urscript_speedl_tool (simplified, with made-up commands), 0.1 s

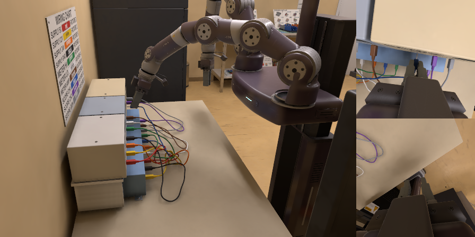R 154 452 1391, 0 98 -17, 33 16 93, 30. L -179 458 1109, -39 92 -7, -17 1 99, 11. Base. Camera 1415, 1 43 90, 100 -1 0

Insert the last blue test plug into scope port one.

right: speedl(in_tool([0.000, 0.000, 0.000, 0.00, 0.00, 0.00]), a=5)
right: rq_move(174)
left: speedl(in_tool([0.031, 0.000, 0.013, 0.00, 0.00, 0.00]), a=5)
left: rq_move(255)
set_base([0.000, 0.000, 0.00])
